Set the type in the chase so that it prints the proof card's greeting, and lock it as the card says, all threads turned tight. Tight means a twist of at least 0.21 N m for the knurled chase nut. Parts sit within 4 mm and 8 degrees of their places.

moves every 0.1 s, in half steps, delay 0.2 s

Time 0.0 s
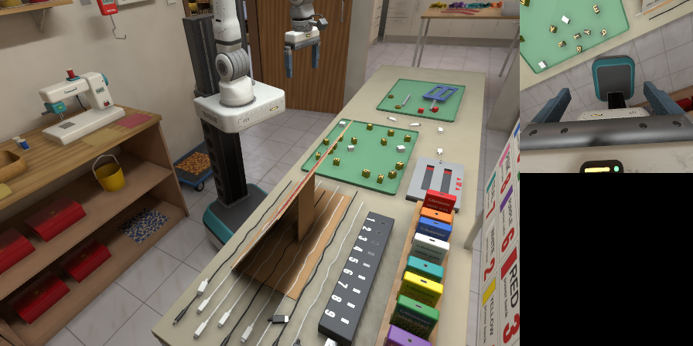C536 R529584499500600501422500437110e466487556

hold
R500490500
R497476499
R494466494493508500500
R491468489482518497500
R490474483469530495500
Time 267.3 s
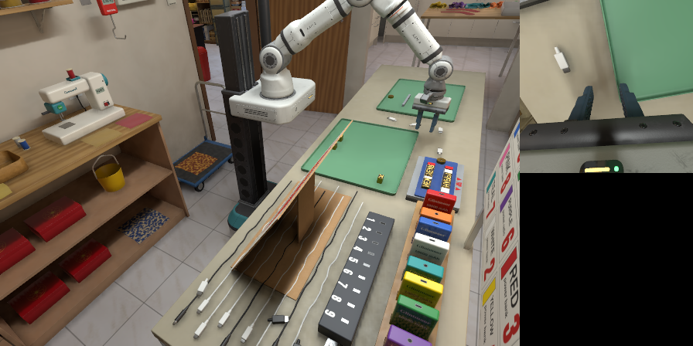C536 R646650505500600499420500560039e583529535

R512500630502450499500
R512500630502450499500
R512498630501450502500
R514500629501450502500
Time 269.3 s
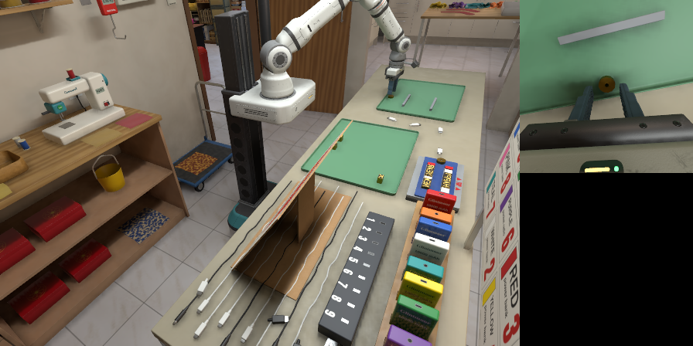C536 R655656612500600500433500426039e591533593

R501522497
R501528497
R500526500
hold
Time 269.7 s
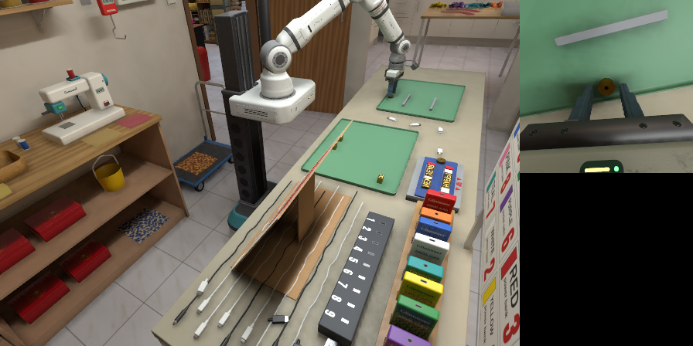C536 R655659611500600500433500426039e592534593

R500506500
R500500500
R500500500500500500478
hold
hold
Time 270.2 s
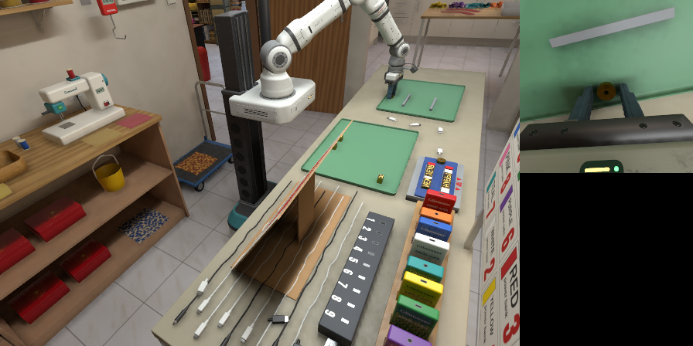C536 R655662611500600500433500426039e593537593

hold
hold
hold
hold
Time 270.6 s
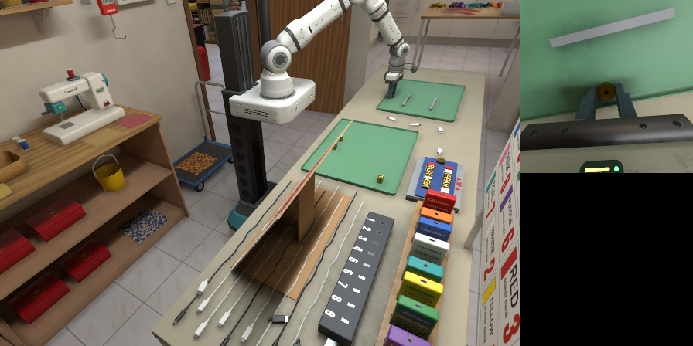C536 R655662611500600500433500426027e593537594

hold
R499486498
R499470494500498500500
R495444475500488500500
R488430453500476500500
R483438417500464500500
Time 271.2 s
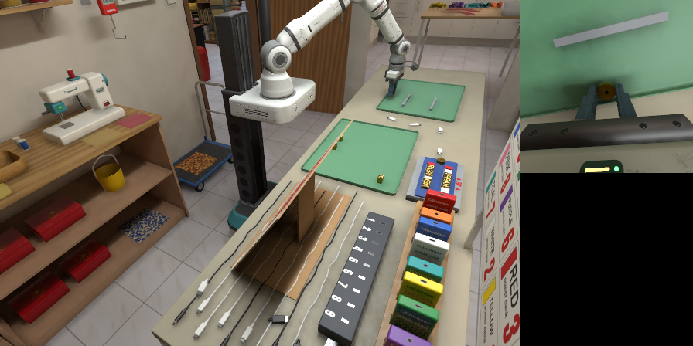C536 R655658611500600500434500425027e592535593

R476462389501454502500
R473484372501450502500
R473494369498450501500
R472498370497450499500
